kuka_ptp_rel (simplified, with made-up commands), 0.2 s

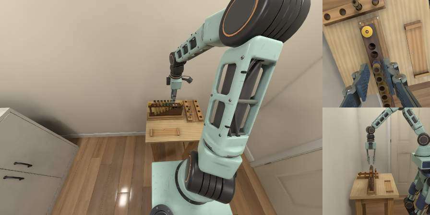R joints 20 29 28 107 -18 48 -71, 500 19 221, 1 0 -100, -100 3 -1, 29. Torso joints 411. Base. Camera -5 131 761, 62 -4 -78, -6 -100 0

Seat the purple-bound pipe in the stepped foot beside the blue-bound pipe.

PTP_REL {A1 4.47, A2 -1.00, A3 -0.35, A4 2.04, A5 0.49, A6 -1.25, A7 -4.66}
